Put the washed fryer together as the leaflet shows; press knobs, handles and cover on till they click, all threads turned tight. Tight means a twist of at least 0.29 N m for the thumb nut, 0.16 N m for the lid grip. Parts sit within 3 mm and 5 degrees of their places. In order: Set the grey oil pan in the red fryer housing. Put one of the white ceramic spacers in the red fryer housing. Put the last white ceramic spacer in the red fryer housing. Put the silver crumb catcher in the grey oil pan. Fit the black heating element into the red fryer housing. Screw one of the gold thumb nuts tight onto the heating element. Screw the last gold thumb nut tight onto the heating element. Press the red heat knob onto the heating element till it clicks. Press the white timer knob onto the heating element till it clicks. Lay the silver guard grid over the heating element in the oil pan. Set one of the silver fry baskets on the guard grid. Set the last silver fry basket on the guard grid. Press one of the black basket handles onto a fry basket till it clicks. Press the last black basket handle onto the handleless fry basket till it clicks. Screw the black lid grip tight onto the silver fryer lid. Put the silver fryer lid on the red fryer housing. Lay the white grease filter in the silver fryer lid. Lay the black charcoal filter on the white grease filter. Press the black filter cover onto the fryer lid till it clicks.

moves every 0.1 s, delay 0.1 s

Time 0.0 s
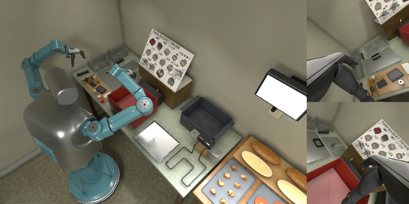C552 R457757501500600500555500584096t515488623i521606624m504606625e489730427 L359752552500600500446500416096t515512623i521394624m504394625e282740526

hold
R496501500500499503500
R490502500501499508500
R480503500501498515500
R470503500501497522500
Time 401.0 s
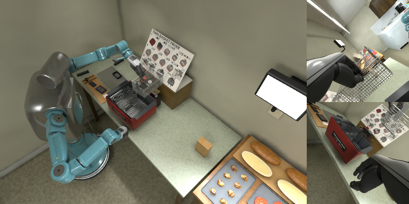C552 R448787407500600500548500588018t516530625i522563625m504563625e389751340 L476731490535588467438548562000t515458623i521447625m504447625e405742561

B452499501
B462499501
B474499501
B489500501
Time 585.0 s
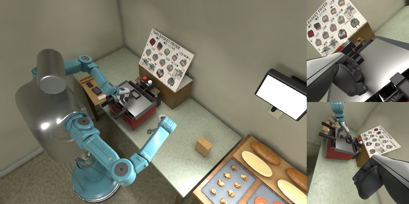C552 R513749403500600500498500600000t521544581i517548624m506544575e470708325 L452787486506600501428505431045t515485624i521425625m504425625e382733523

hold
L500497500t500500501
L500490500t500499501m500501500
L500475500t500496501e503485504
L500466500t500494500e504480504
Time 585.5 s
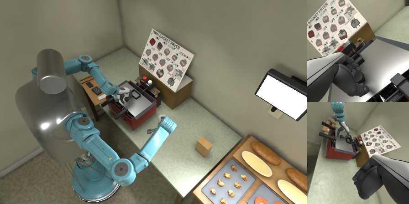C552 R513749403500600500498500600000t521544581i517548624m506544575e470708325 L452785486506600501428505431046t516487624i521426625m504425625e382732523

L500476500
L500492500
hold
hold
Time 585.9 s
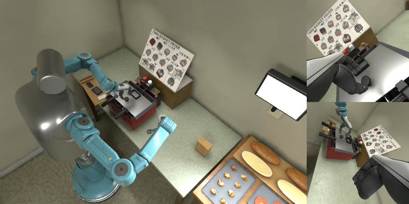C552 R512749402500600500498500600000t521544581i517548624m506544575e470708325 L452776486506600501428505431041t516482624i521426625m504426625e383727524

L496499508500504500500
L490498518500510500500
L483498533501517500500
L477500544501523500500e442487534
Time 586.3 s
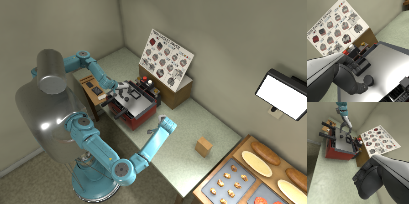C552 R513749402500600500498500600000t521544581i517548624m506544575e470708325 L450776490506600500424505436040t516481624i521426625m504426625e379726528

L473502548501526500500e431485532
L470503548500527499500e429485524
L467505546500527499500
L464506544501527500500
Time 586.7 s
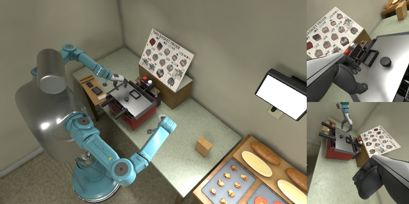C552 R513749403500600500498500600000t521544581i517548624m506544575e470708325 L439776509506600500406506467040t516481624i521426625m504426625e352720541

L462507538501526499500
L460509532500525499500e455485498
L460517525500524499500e464490496
L461525520501522498500e471499495
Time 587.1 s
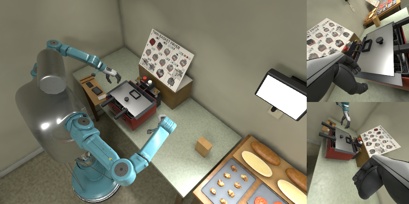C552 R512749403500600500498500600000t521544581i517548624m506544575e470708325 L423780525507600498400507504040t516481624i521426625m504426625e328714543

L461534515501520499500
L462538511500520499500
L462541508500520499500
L461541507500520499500
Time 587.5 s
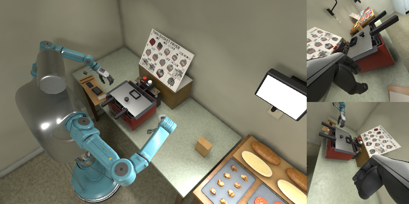C552 R513749403500600500498500600000t521544581i517548624m506544575e470708325 L407793533508600496406509533040t516481624i521426625m504426625e317717540

L461540506500520499500
L463539505501519499500
L474528503501513499500
L489512501500506500500
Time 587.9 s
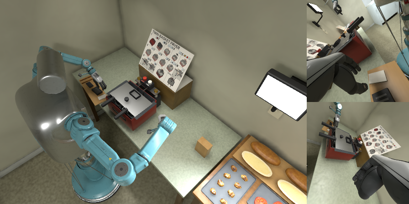C552 R513749403500600500498500600000t521544581i517548624m506544575e470708325 L390810535508599494419510558040t516481624i521426625m504426625e313725538

L498502500
hold
hold
Lt507496500i501493500m500498501
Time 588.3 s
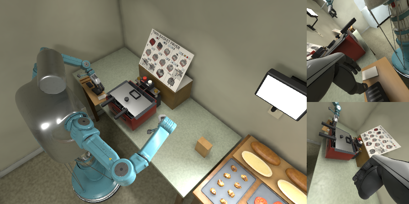C552 R513749403500600500498500600000t521544581i517548624m506544575e470708325 L387813536508599493422510562040t516481624i521426625m504426625e313727537

Lt534479496i502474498m500485503
Lt550458482i504451488m500462501
Lt544441465i504445477m500433484
Lt513435455m500443480
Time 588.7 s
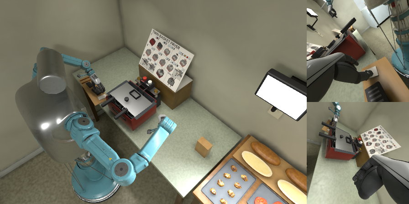C552 R513749403500600500498500600000t521544581i517548624m506544575e470708325 L387813536508599493422510562045t557455617i524390620m504400628e313726537

Lt488449463i502481486m500466482
Lt488474479i501492493
Lt492493496i498502503m500501500
Lt497509507i492528520m499526514
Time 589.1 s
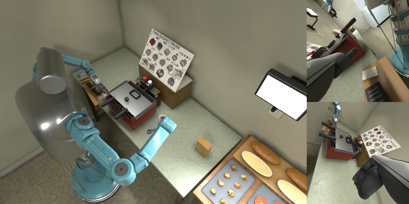C552 R513749403500600500498500600000t521544581i517548624m506544575e470708325 L387813536508599493422510562025t560397574i526361601m504354609e313726537

Lt492524513i490561527m500577509
Lt481538512i494580518m501593477
Lt470546501i499564504m503571452
Lt473535494i501535497m502530457
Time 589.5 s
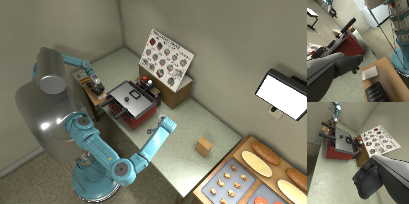C552 R513749403500600500498500600000t521544581i517548624m506544575e470708325 L387813536508599493422510562000t546425588i516428629m505441608e313726537

Lt483522495
Lt491510498i500504499m500502493
Lt495504499i500505499
L500504500t497502499i500502499
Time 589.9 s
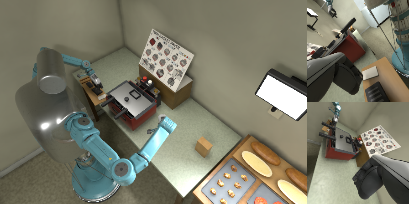C552 R513749403500600500498500600000t521544581i517548624m506544575e470708325 L387813536508599493422510562000t524454582i517449625m506457575e313726537

L500509501t498502499i500502499
L500517501t499501498
L500524501i500502500
L500526500501500500500e511512500
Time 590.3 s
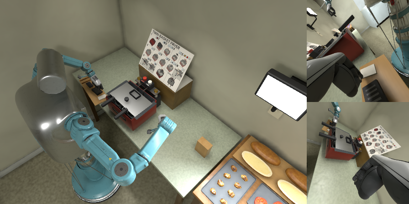C552 R513749403500600500498500600000t521544581i517548624m506544575e470708325 L387818536508599493422510562000t521456581i517452624m506457574e314729537

L500523500
L498515502i500499500
L494508505
L492503507
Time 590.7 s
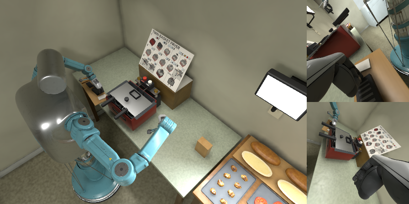C552 R513749403500600500498500600000t521544581i517548624m506544575e470708325 L387827537508600494422510562000t521456580i517453624m506457574e318734537

L492501509i500501500
L493494507i500501500
L496486503i500502500
L499473501i500499500
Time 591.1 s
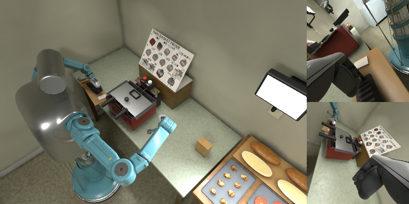C552 R513749403500600500498500600000t521544581i517548624m506544575e470708325 L384825540508600494422510562000t521456580i517453624m506457574e317733537

L500464500i500499500
L500471500
L500487500i500498501
Li500498501
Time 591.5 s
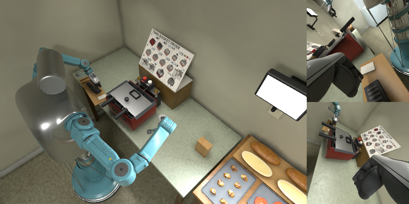C552 R512749402500600500498500600000t521544581i517548624m506544575e470708325 L384814540508600494422509562000t521456580i518454624m506457574e311727537

hold
hold
Lt500499504i499495502
Lt499504522i497479504
Lt496524541i497458503
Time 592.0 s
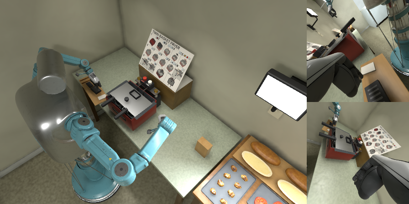C552 R513749403500600500498500600000t521544581i517548624m506544575e470708325 L384813540508600494422510562000t521456582i517451625m506457574e311726537

Lt495548539i498449499
Lt496552521i500460495
Lt498535504
Lt499517497
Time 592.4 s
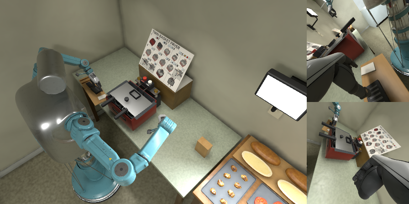C552 R513749403500600500498500600000t521544581i517548624m506544575e470708325 L384813540508600494422510562059t516502625i515399625m506457574e311726537

hold
Li500499500
L501500499t500494501i500507502
L503499496500503500500t500487502i500515502
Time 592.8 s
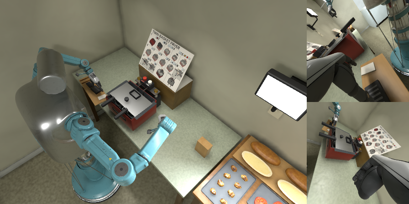C552 R513749403500600500498500600000t521544581i517548624m506544575e470708325 L384813540508600494422510562071t515512623i515395623m506457574e311726537

L506498492501508501500t500485501i500517497e508497503
L511498485503514503500t500487495i500513493
L516500478504519504500t500489490i500511485
L518511475504521504500t501488483i500505491
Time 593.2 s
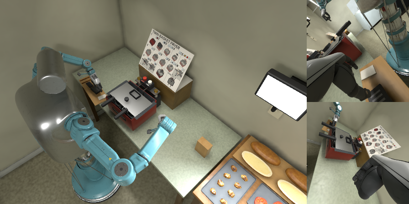C552 R512749403500600500498500600000t521544581i517548624m506544575e470708325 L387813535504600496432506573044t515495622i515415620m506457574e315726538

L516522478504519503500t500493488i500503493
L509519486503512502500t500495492i501502495
L503508495t499495500i500506499m500500499
L500501499t500499499i500501498m500499500
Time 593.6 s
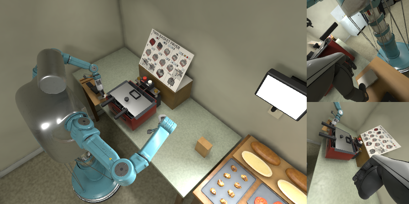C552 R513749403500600500498500600000t521544581i517548624m506544575e470708325 L392820527500600500450500587031t516485608i516421609m506457574e326731539

Lt500500499i500500498
L500501500m500500501
L500504500
L500509500
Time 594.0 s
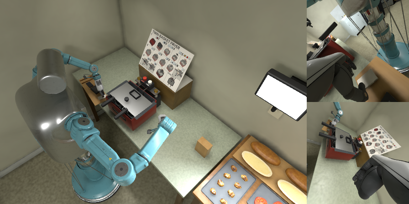C552 R513749403500600500498500600000t521544581i517548624m506544575e470708325 L392820527500600500450500587030t516484607i516422607m506456574e326731539

L500516501
L500522500499500499500e509511497
L500522500
L500518500500500500500
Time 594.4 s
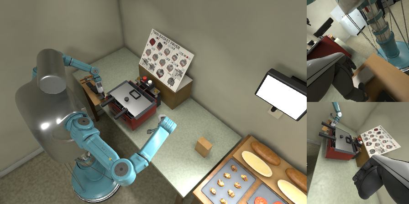C552 R513749403500600500498500600000t521544581i517548624m506544575e470708325 L392827527501600499450501587030t516484607i516422607m506457575e329734539

L500511500
hold
hold
Lt500499499i500502500
Lt501493499i501508500
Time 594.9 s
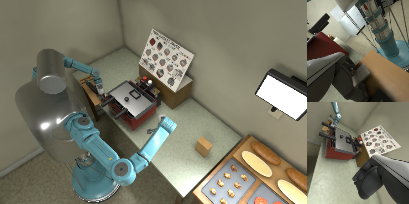C552 R513749403500600500498500600000t521544581i517548624m506544575e470708325 L392831527500600499450501587030t516484607i516422607m506457575e331737538

Lt501490500i501508501
Lt500498500i500502500m500500499
Lt500497499i500503499m500500497
Li501504498
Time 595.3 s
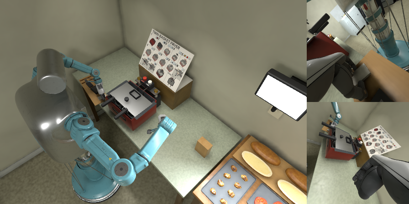C552 R513749403500600500498500600000t521544581i517548624m506544575e470708325 L392831527500600500450501587023t516479607i516427608m506457574e331737538

Lt501496498i501505498m500500497
L500498500t501495499i501505499m501500497
L500495500m501500497
L500489500m500500497
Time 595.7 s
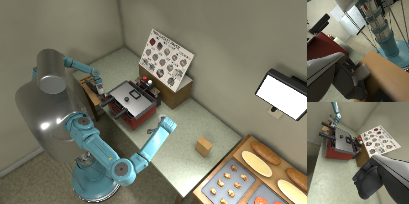C552 R513749403500600500498500600000t521544581i517548624m506544575e470708325 L392830527500600500450501587021t517479606i517428607m506456570e331737538

L500484500t500495499m500500497
L500480500m500500497
L500479500
L500486500m500500497
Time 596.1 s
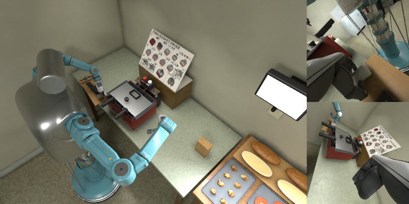C552 R513749403500600500498500600000t521544581i517548624m506544575e470708325 L392823527500600500450501587021t517479607i517428607m507456566e328734539

L500495500
hold
Lm500499498
L500499500
L501493500500499500500
